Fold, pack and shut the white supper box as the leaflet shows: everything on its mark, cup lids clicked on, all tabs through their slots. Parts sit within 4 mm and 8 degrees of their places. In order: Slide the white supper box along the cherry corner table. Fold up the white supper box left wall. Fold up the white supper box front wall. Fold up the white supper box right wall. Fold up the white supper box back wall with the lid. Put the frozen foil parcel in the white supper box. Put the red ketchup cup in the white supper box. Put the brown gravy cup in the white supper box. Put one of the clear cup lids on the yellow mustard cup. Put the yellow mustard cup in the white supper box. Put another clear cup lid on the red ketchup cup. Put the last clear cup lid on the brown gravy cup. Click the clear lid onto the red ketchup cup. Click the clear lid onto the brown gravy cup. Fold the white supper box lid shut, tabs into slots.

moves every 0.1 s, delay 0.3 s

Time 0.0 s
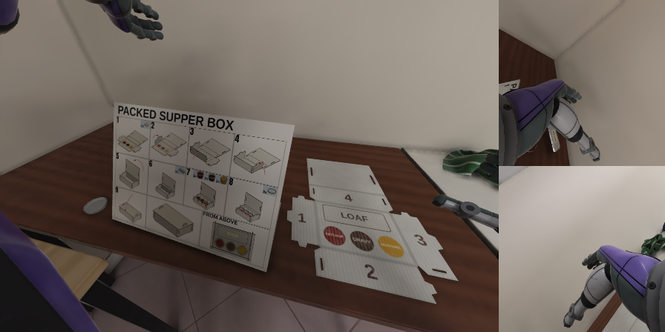C538 R577537293452485586584466541096t515488623i521606624m504606625r487607622e561605191 L463488355556511582581471449096t515512623i521394624m504394625r487393622e392505285 E526538

hold
E490504
E465513
E433524
E407534
E399537
E412532
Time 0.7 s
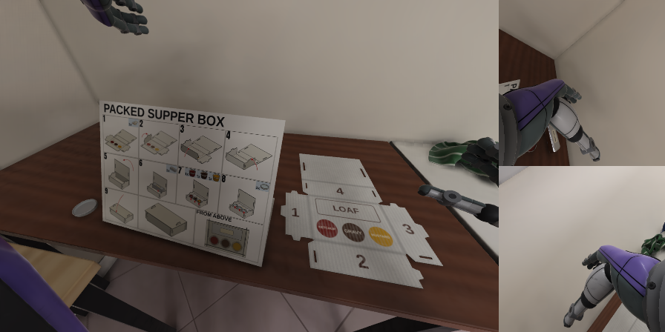C541 R569537303441485580579466551096t515488623i521606624m504606625r487607622e565604199 L448487350546511588586471459096t515512623i521394624m504394625r487393622e386504272 E519541

E442521
hold
hold
hold
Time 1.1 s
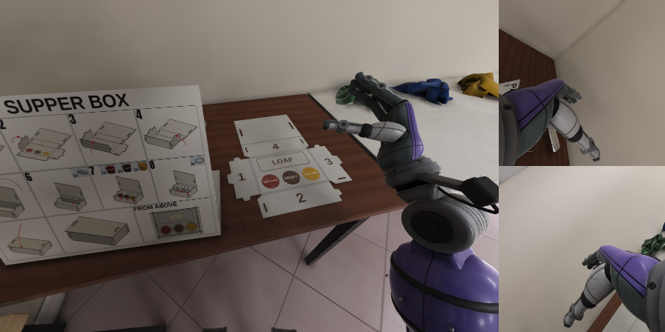C549 R536534325416485552554466577096t515488623i521606624m504606625r487607622e572602228 L407485323509511599596471495096t515512623i521394624m504394625r487393622e379502227 E497549

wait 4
Li499500500m500505500r500501500
Li497500500m500529496r500518501
Li496500500m501553477r501547490
Li495500500m502552460r502562461
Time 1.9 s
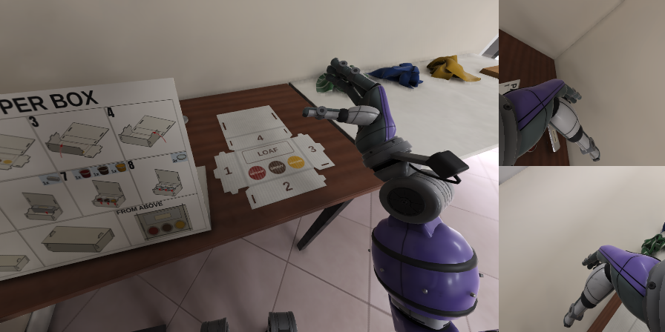C549 R533534327414485548550466579096t515488623i521606624m504606625r487607622e572601231 L403484319505511599596471498096t515512623i521394624m504394625r487393622e379502222 E495550

Lm502530456r502543450
Lm501510472r502517458
Lm500501489r501502480
Lm500501497
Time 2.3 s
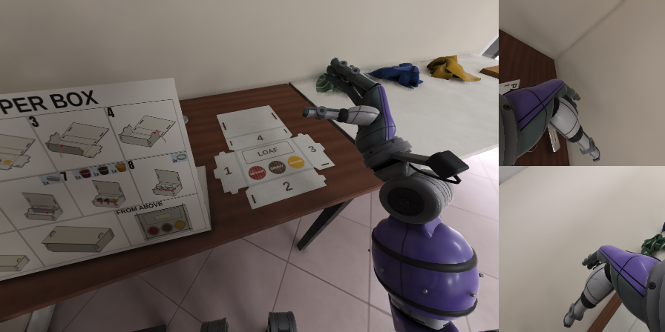C549 R533534327414485548550466579096t515488623i521606624m504606625r487607622e572601231 L403485319505511599596471498074t515512623i516395624m505452594r489453597e379502222 E495550

hold
hold
Rm500497500
Ri498500500m500480498r500487501
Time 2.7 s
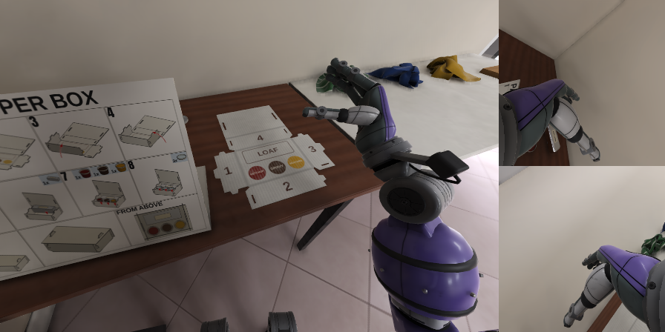C549 R533534327414485548550466579096t515488623i521606624m504606625r487607622e572601231 L403484319505511599596471498072t515512623i515395624m506456575r490460567e379502222 E495550

Ri496500500m501453483r500460494
Ri495500500m502445459r502439468
Rm502462454r503450451
Ri498500500m501485468r503477453
hold
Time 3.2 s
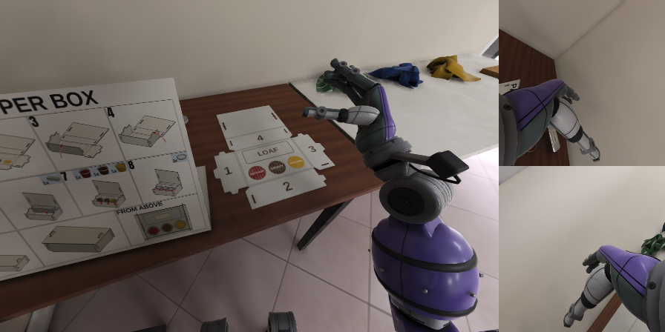C549 R533534327414485548550466579085t515488623i518605624m505569616r487577620e572601231 L403484319505511599596471498072t515512623i515395624m506456575r490460567e379502222 E495550

Rm500499496r500500491
hold
hold
R499499500
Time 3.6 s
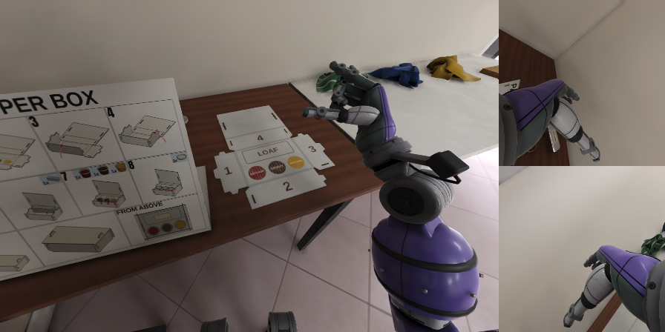C549 R533534327414485548550466579072t515488623i515605624m506543575r490540567e572601231 L403485319505511599596471498072t515512623i515395624m506456575r490460567e379502222 E495550

R497496499500498502500
R494492497501495506500
R491487495501491509500
R488483494501488512500e507497510
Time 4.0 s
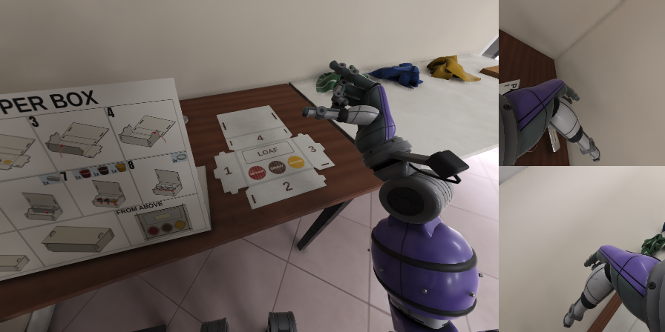C549 R532533327413484547550466580072t515488623i515605624m506543574r490540566e572601231 L403485319505511599596471498072t515512623i515395624m506456575r490460567e379502222 E495550

R486478492500485515500e508496513
R485474489499481518500e508496516
R485471486499477521500e508495519
R485470485497474523500e509494521
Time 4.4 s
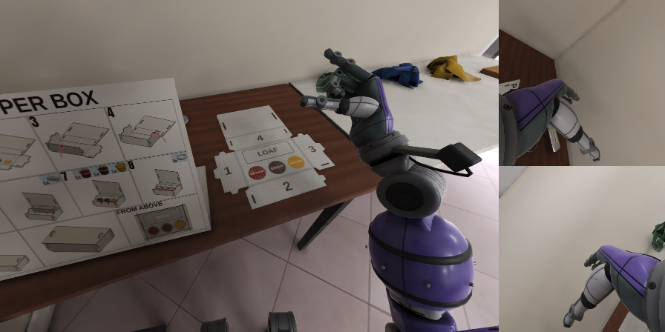C549 R527525323411468532541474587072t515488623i515606624m506543574r490540566e574601236 L403485319505511599596471498072t515512623i515395624m506456575r490460567e379502222 E495550

R486468485495471524500e510492523
R488468485493468525500e511490524
R491468486489466525500e512488525
R493470488486463525500e513486527
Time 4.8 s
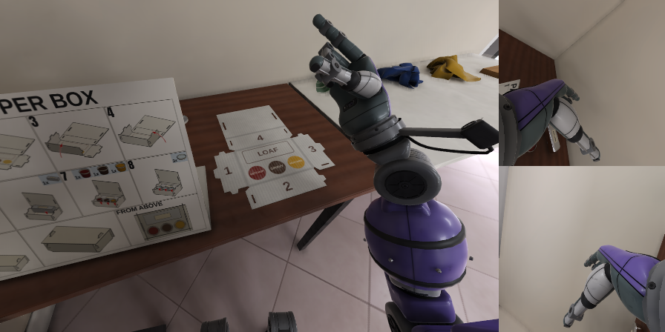C549 R521510315421439501511488599072t515488623i515606624m506543574r490540566e577598245 L403484319505511599596471498072t515512623i515395624m506456575r490460567e379501222 E495550

R494472492483461525500e514484527
R495476498479460523500e513482527
R494480504476459521500e513480526
R493484510472458521500
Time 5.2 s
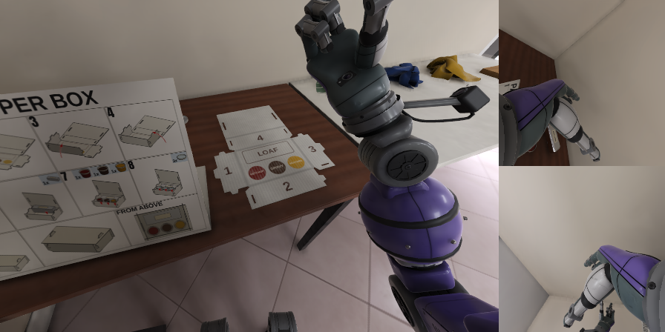C549 R519496310457412482457502590072t515488623i515606624m506543574r490540566e582592256 L403485319505511599596471498072t515512623i515395624m506456575r490460567e379502222 E495550

R491489517467459520500
R488495521464461518500
R486500525461462516500
R484505527459465516500e516469521
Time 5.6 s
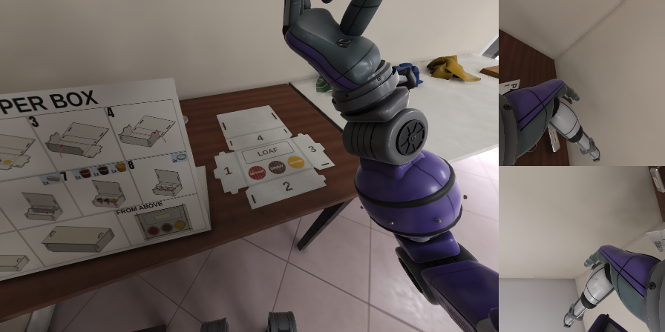C549 R517488315493401507411510544072t515488623i515606624m506543574r490540566e587583268 L403484319505511599596471498072t515512623i515395624m506456575r490460567e379501222 E495550

R482510527456468516500e514468520
R481514525455471516500e511468518
R480518522454474516500e509468517
R480523519452478515500e508468517
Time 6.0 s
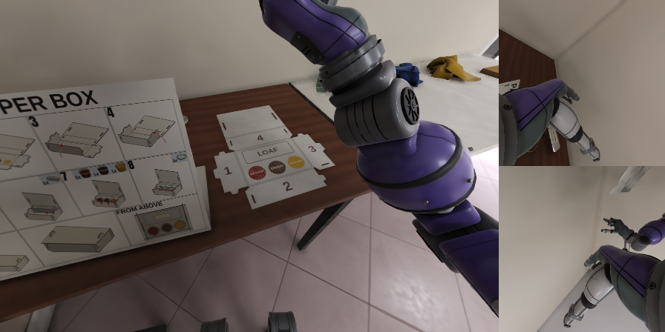C549 R510491328497423563401494489072t515488623i515606624m506543574r490540566e592571277 L403484319505511599596471499072t515512623i515395624m506456575r490460567e379501222 E495550

R481528514451482513500e506468515
R483532509451485512500e507467512
R486535504453490510500e507468509
R490536500454494508500e505470508
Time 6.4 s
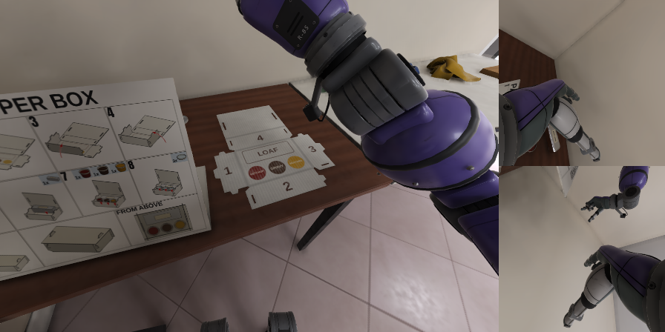C549 R501503338481480596413457474072t515488623i515606624m506543574r490540566e595558284 L403484319505511599596471499072t515512623i515395624m506456575r490460567e379501222 E495550

R495535496457498507500e506471505
R499535492459501506500e506472503
R503531490462504504500e506475502
R505528488465506503500e504478502
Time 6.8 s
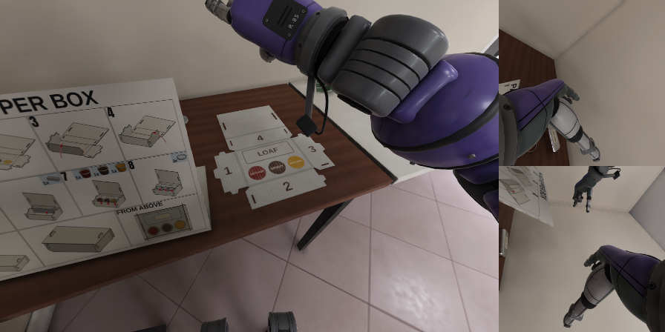C549 R496521338471542586422437504072t515488623i515606624m506543574r490540566e597545288 L403485319505511599596471498072t515512623i515395624m506456575r490460567e379502222 E495550

R507525487469507502500e505478500
R509522487472508501500e505480499
R510518487476508500500e503485499
R510516488479508500500e501487499
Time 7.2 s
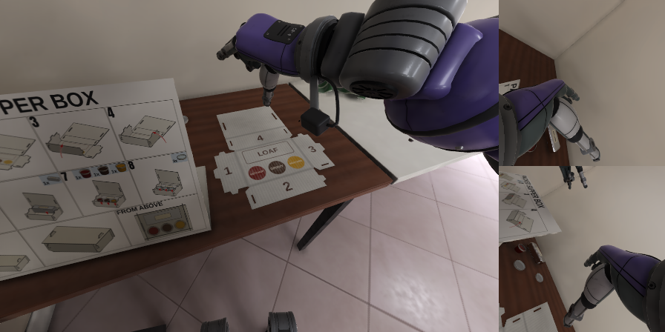C549 R498535332474579556428446543072t515488623i515606624m506543574r490540566e600535288 L403485319505511599596471498072t515512623i515395624m506456575r490460567e379502222 E495550

R508512490483507500500e502489499
R507509492487506499500e500491500
R506506493490505499500e500494500
R504504495494503500500e500496499
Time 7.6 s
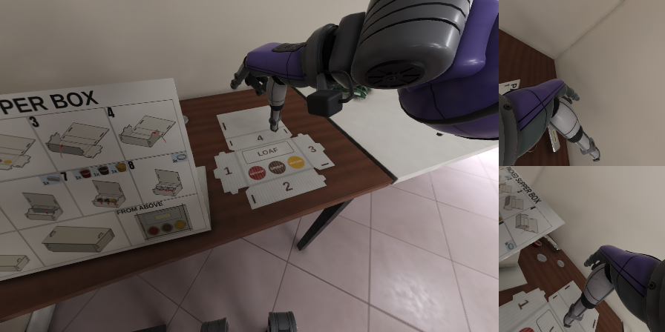C549 R503543326479593531434463566072t515488623i515606624m506543574r490540566e601530287 L403485319505511599596471498072t515512623i515395624m506456575r490460567e379502222 E495550

R501502498497501500500e499497500
R500500500
hold
hold
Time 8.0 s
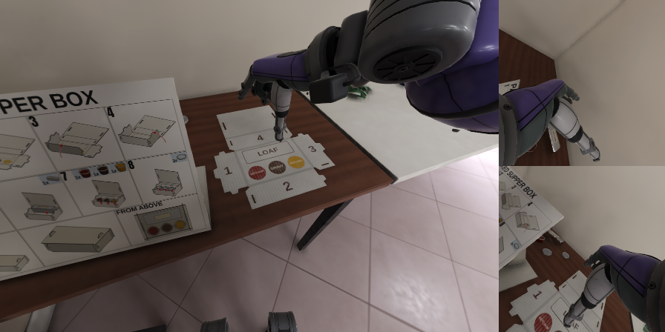C549 R504545323481596522438471572072t515488623i515606624m506543574r490540566e602528287 L403484319505511599596471498072t515512623i515395624m506456575r490460567e379501222 E495550

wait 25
B500499501
B500497502
B500494504
B500491506
B500489508
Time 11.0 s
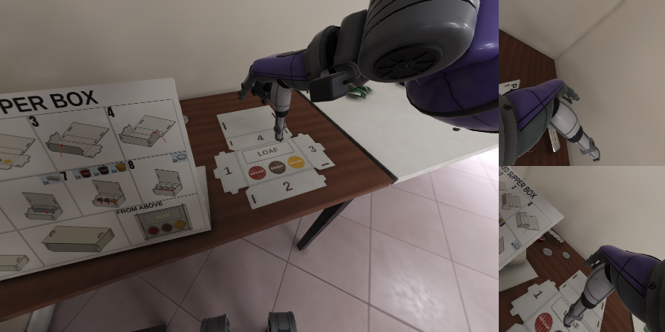C549 R505545323481596522437471572072t515488623i515606624m506543574r490540566e602528287 L403485319505511599596471498072t515512623i515395624m506456575r490460567e379502223 E495550

B500486509
B500483511
B500481513
B501479515
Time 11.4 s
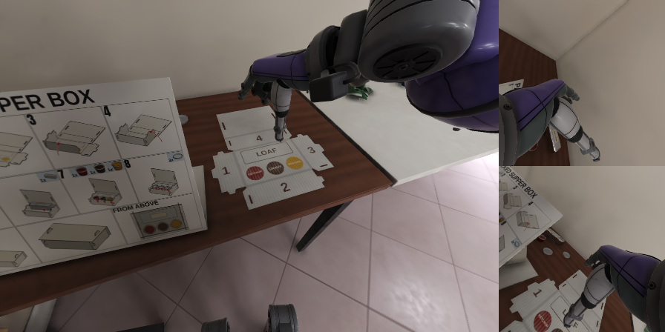C549 R505545323481596522437471572072t515488623i515606624m506543574r490540566e602528287 L403485319505511599596471498072t515512623i515395624m506456575r490460567e379502222 E495550

B501477516
B501474518
B500472519
B500470521
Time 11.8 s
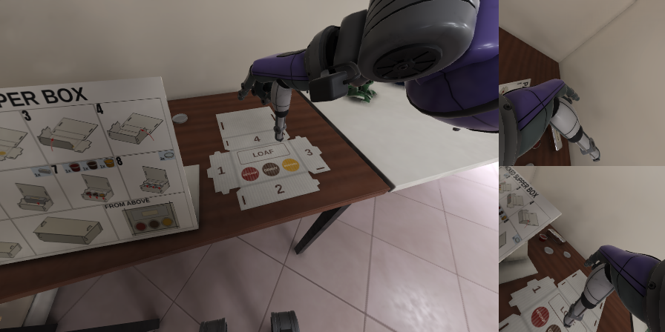C549 R505545323481596522437471572072t515488623i515606624m506543574r490540566e602528287 L403485319505511599596471498072t515512623i515395624m506456575r490460567e379502222 E495550

B501469521
B501467523
B501465524
B501463525
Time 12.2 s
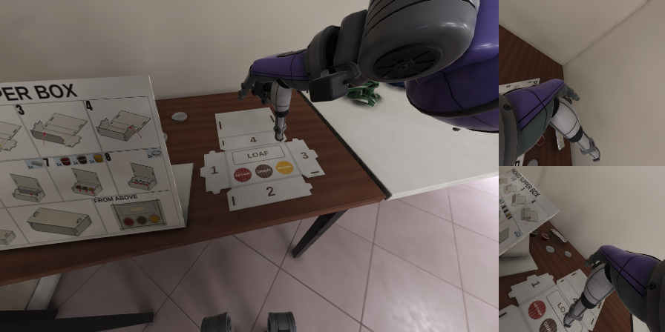C549 R505545323481596522437471572072t515488623i515606624m506543574r490540566e602528287 L403484319505511599596471498072t515512623i515395624m506456575r490460566e379502223 E495550

B501463525
B501463526
B501462527
B501461527
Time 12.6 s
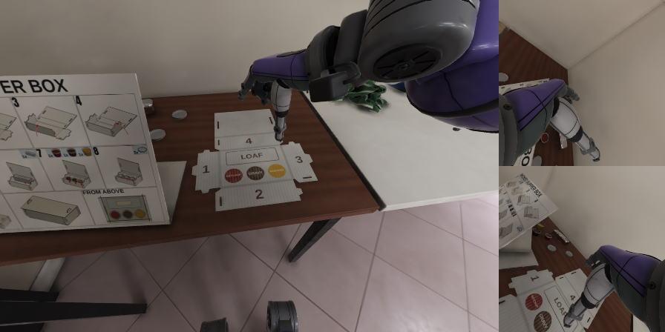C549 R504545323481596522437471572072t515488623i515606624m506543574r490540566e601528287 L403484319505511599596471498072t515512623i515395624m506456575r490460566e379502222 E495550

B501461527
B501461527
B501461527
B501461526
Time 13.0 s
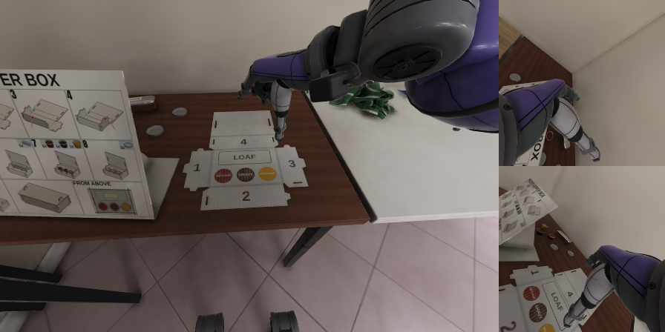C549 R504545323481596522437471572072t515488623i515606624m506543574r490540566e601528287 L403484319505511599596471498072t515512623i515395624m506456575r490460566e379502222 E495550

B501461527
B501462526
B501463526
B501464525
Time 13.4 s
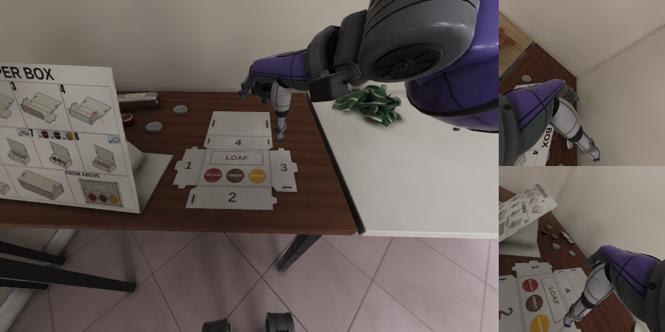C549 R504545323481596522437471572072t515488623i515606624m506543574r490540566e601528287 L403484319505511599596471498072t515512623i515395624m506456575r490460566e379502222 E495550

B501465524
B501467523
B501468522
B501470521
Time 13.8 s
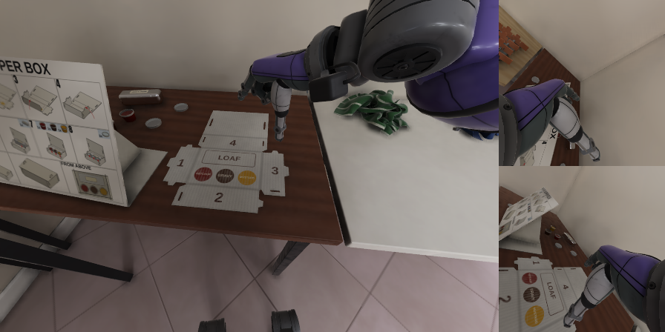C549 R504545323481596522437471572072t515488623i515606624m506543574r490540566e601528287 L403484319505511599596471498072t515512623i515395624m506456575r490460566e379502222 E495550

B500471520
B500473518
B500476516
B501478515
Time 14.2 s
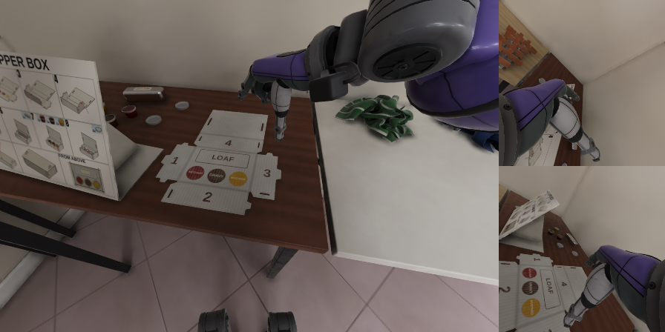C549 R504545323481596522437471572072t515488623i515606624m506543574r490540566e602528287 L403484319505511599596471498072t515512623i515395624m506456575r490460566e379502222 E495550

B501480514
B500483512
B500485510
B500488508
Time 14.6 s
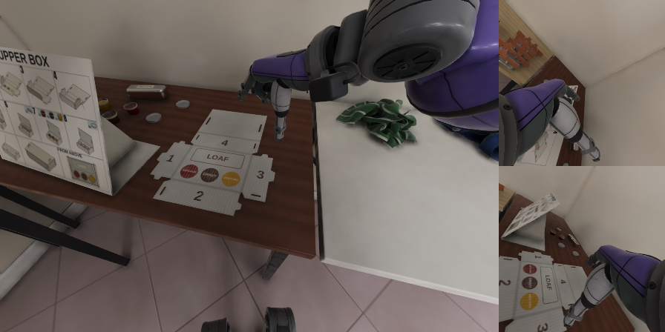C549 R504545323481596522437471572072t515488623i515606624m506543574r490540566e601528287 L403484319505511599596471498072t515512623i515395624m506456575r490460566e379502222 E495550

B500491507
B500493505
hold
hold
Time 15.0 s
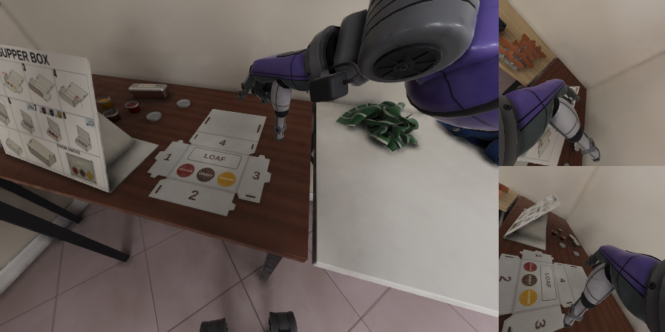C549 R504545323481596522437471572072t515488623i515606624m506543574r490540566e601528287 L403484319505511599596471498072t515512623i515395624m506456575r490460566e379502222 E495550

hold
hold
hold
hold
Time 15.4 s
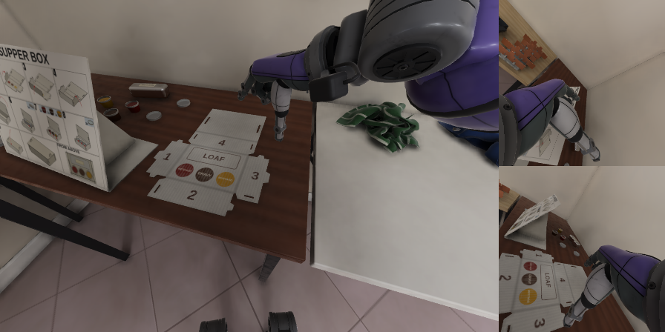C549 R504545323481596522437471572072t515488623i515606624m506543574r490540566e602528287 L403484319505511599596471498072t515512623i515395624m506456575r490460566e379501222 E495550

hold
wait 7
R496510499499501499500t500501500i500499500 Lt500499500i500504501
R491523497497503498500t500506502i500494502 Lt500494502i500512502
R486535496496504497500t500511501i500489501 Lt500489501i500517497
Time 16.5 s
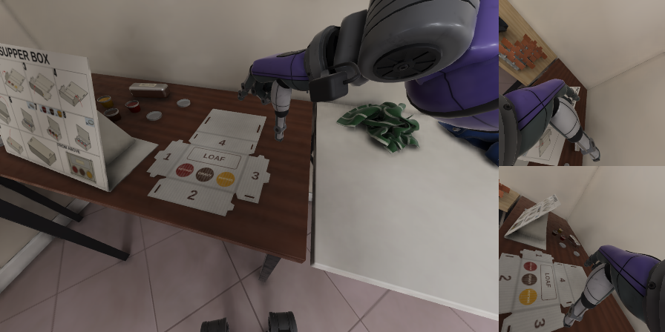C549 R504545323481596522437471572072t515488623i515606624m506543574r490540566e602528287 L403484319505511599596471498072t515512623i515395624m506456575r490460566e379501222 E495550

R483542495495505496500t500514500i500485498 Lt500486500i500514494
R481545495495505496500t500511498i500488496 Lt500489498i500511488
R482543495495505496500t500509493i500490489e477519513 Lt500491493i501511486
R486536496496505497500t500511486i500489484e480514510 Lt500489486i501511489
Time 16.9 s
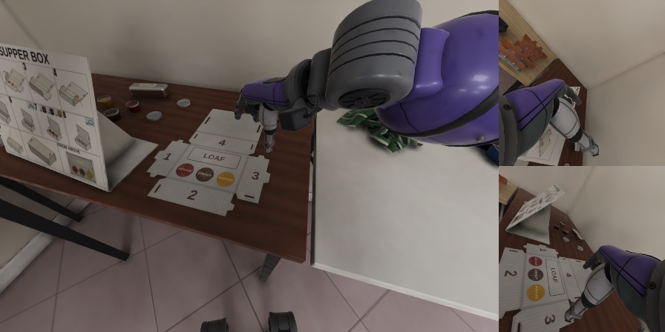C549 R499559321486598517440478577054t515499625i515593625m506543574r490540566e595534292 L403484319505511599596471498052t515501625i515413622m506456575r490460566e379501222 E495550

R490524497497503498500t501510485i501490487 Lt500489485i501510495
R495514498t501510489i501490494 Lt501489489i501504499
Rt501510495i501495499 Lt501489495i500504500
R500500500t500506498i501496499m500500499r500500499 Lt500496499i501506498m500500499r500500499
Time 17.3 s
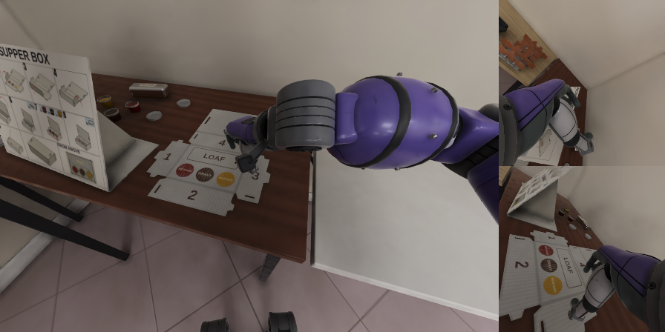C549 R493575319492599512445486582032t516513612i516577609m506543574r490540566e586541296 L403485319505511599596471499030t516486612i516427608m506456575r490460566e379501222 E495550

Rt500501499i500498500m500501500 Lt500501500i500502500
Rt500501500i500498500 Lt500499499
Rt500502500m500500501
Ri500499500r500500501 Lt501496499
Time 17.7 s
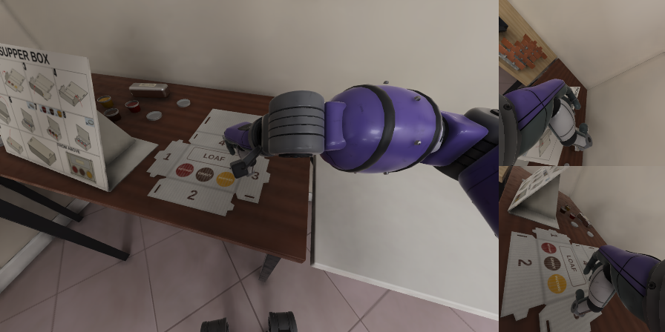C549 R493576319492599511445486582021t517521606i517571607m506543574r490540566e586541297 L403484319505511599596471498020t516479607i517432607m506457574r490460566e379501222 E495550

Rt500505498i501494498m500500499r500500499 Lt501495499i501506498m500500499r500500499
Rt501512496i502487495m500500497r500500497 L501503501499501499500t500499501i500499500m500500501r500500501
Rt500501500i500499500m501500500r500501500 L502507501498502497500i500499500m500500501r500500501
Rt500497502i499505502m500500501r500500502 L504511502497504494500
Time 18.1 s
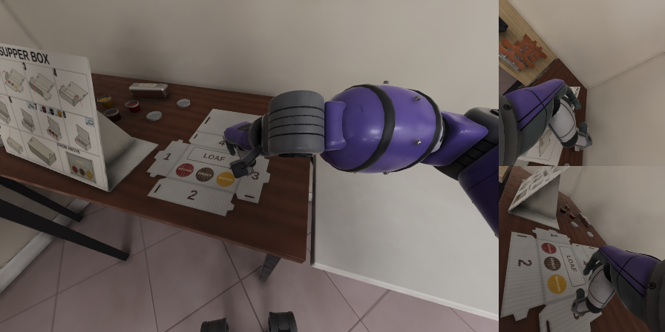C549 R493575319492599511445486582017t517524606i517569607m506544574r490540566e586541297 L403484319505511599596471498017t517476606i517432607m506457574r490460565e379501222 E495550

Rm500500502r500500502 L506515503496505492500i500499500e499502495
Rt500497501 L508520503495507489500e500502494
L511522502494508487500e498505494
L515526501493510484500e498507494
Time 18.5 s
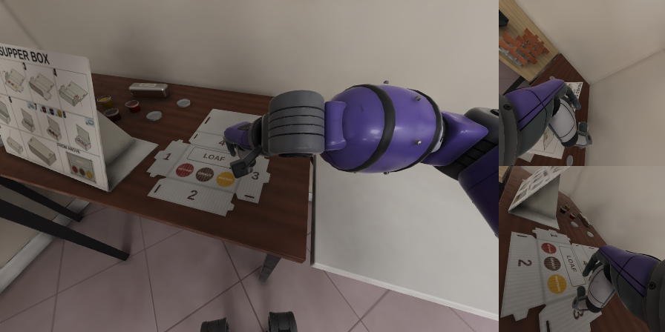C549 R493575319492599511445486582015t517526606i517568607m506544574r490540566e586541297 L405489320511514598593463495017t517476607i517431607m506457574r490460566e379502222 E495550

L519528500493511480500e498509494
L523527499493511477500e497510493
L527526497492512474500e497512495
L531523495492512470500e497513495
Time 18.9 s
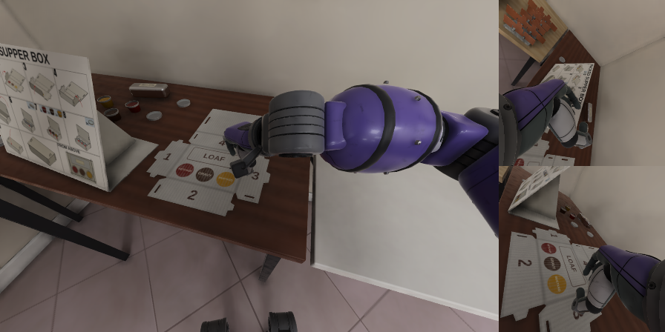C549 R493576319492599511445486582017t517525607i517569608m506544574r490540566e586541297 L412500321529518594579441487018t517476607i517431607m506457574r490460566e378506219 E495550

L535518494492512466500e497513495
L538511492492512464500e497514497
L538505491492511460500e498515498
L538497491491510457500e497517499
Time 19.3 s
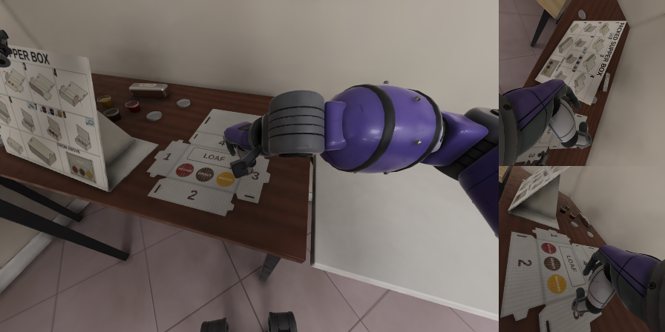C549 R493576319492599511445486582017t517525607i517569608m506544574r490540566e586541297 L427510319551509585542411484018t517476607i517430608m506457574r490460566e377511216 E495550

L535488492490509455500e496519501
L529482494489508452500e497520504
L522477497488505452500e498519506
L516474501486504451500e499520507
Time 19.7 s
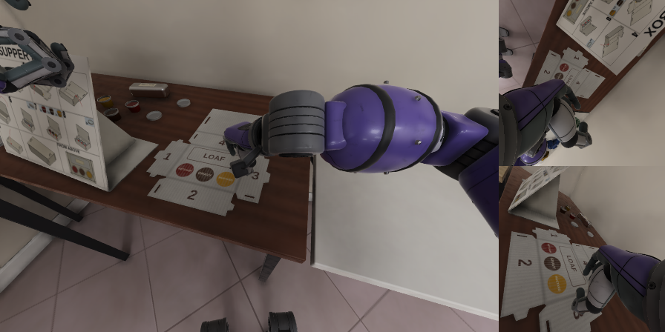C549 R493575319492599511445486582017t517525607i517569608m506544574r490540566e586541297 L444508315560482578478403495018t517476607i517430608m506457574r490460566e376517216 E495550

Re500501500 L509476506483502452500e499518511
L501480513480500452500e499517514
L497484518478500453500e500514515
L494494523475498456500e500511516
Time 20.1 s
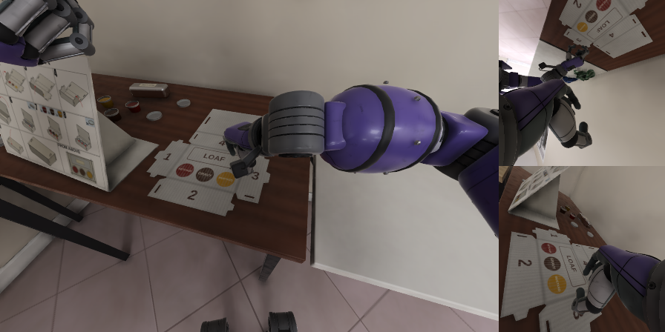C549 R493576319492599511445486582017t517525607i517569608m506544574r490540566e586541297 L450497315542460582419443514018t517476607i517430608m506457574r490460566e375524219 E495550

L494503527471497459500e501510518
L496514528469497463500e501509518
L498523527467497467500e502504517
L502533525466497472500e503503518
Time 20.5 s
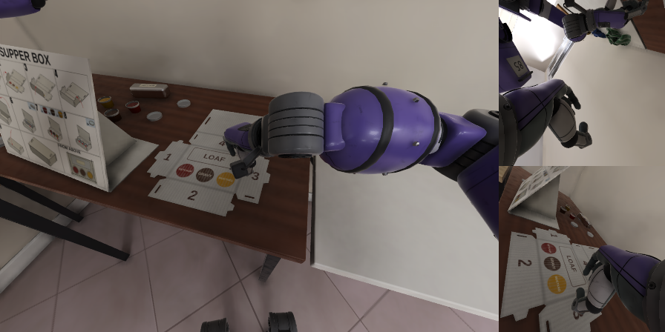C549 R493576319492599511445486582017t517525607i517569608m506544574r490540566e586542297 L447494325515475596403513519018t517476607i517430608m506457574r490460566e375529226 E495550

L506540521465496476500e502501516
L509545515464496480500
L512546508465497484500
L514549502465498487500e503495514
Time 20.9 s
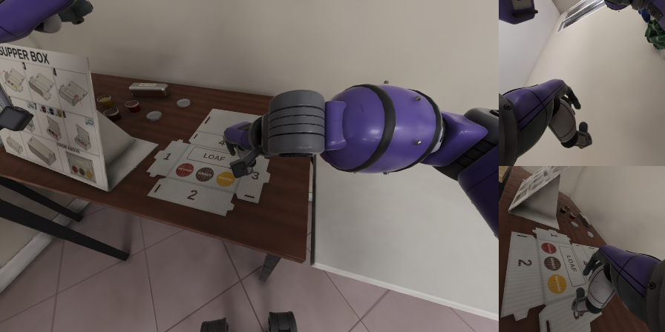C549 R493575319492599511445486582017t517525607i517569608m506544574r490540566e586541297 L447510336509522597419559494018t517476607i517430607m506457574r490460566e376531234 E495550

L515547496466498490500e502493512
L514544491468498493500e503492512
L513541487471498496500e502493510
L511536484474498498500e503493510
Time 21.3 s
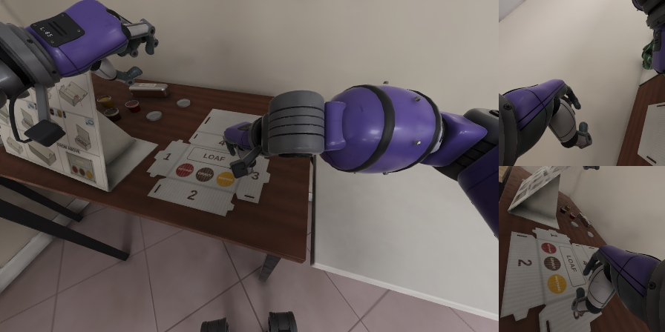C549 R493576319492599511445486582017t517525607i517569608m506544574r490540566e586541297 L453532337514565574434562458018t517476607i517430607m506457574r490460566e378529240 E495550

L509531483476499498500e503495509
L507525483479499499500e503495508
L505521485483499500500e502495506
L504516487486500500500e502495505
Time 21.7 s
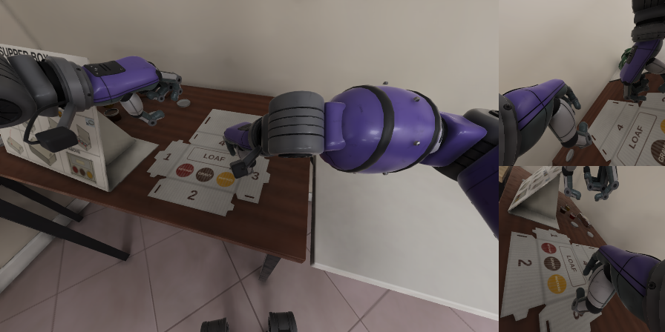C549 R493575319492599511445486582017t517525607i517569608m506544574r490540566e586541297 L458550329517589543438544435018t517476607i517430607m506457574r490460566e379526244 E495550

L503512489489500501500e502494504
L502507492493500501500
L501504496496500500500
L500502499
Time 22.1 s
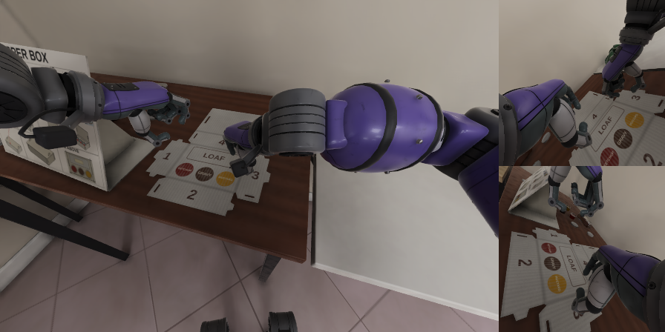C550 R493575319492599511445486582017t517525607i517569608m506544574r490540566e586541297 L460557322517596523439528426018t517476607i517430608m506457574r490460566e380524246 E495550

hold
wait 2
R498503500499501499500 L498506501499501502500
R495507501497502498500 L496513502498503503500
R492511502496502497500 L493520503496505504500
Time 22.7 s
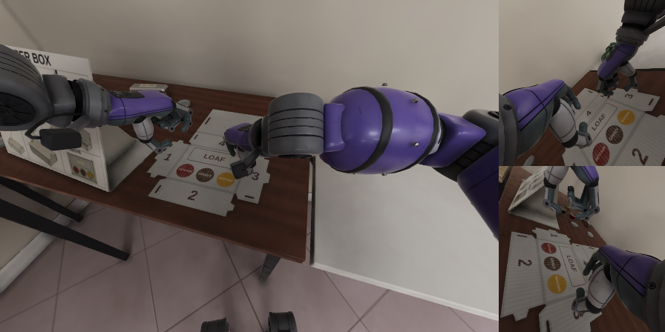C549 R493576320492599511445486582017t517525607i517569608m506544574r490540566e586542297 L461559321517597520439526425018t517476607i517430607m506457574r490460566e380524247 E495550

R490514502495502496500 L491526504495507505500
R489516501494503496500 L491529504494508506500
R490517501495503496500 L490531504494508507500
R493517501497502498500 L490530504494508507500
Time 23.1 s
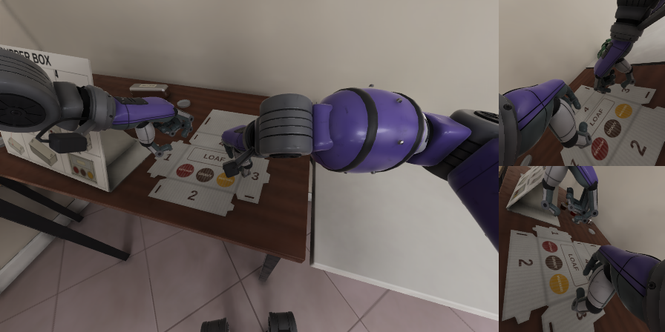C549 R490580320495600507446492584017t517525607i517569608m506544574r490540566e580543299 L458566322513598514434519428018t517476607i517430608m506457574r490460566e380526248 E495550

R496517501498501499500 L490531504494507507500
R499514501 L492529503496505505500e505504510
R500510500e501503500 L495526501497504503500
R500507499 L498520501
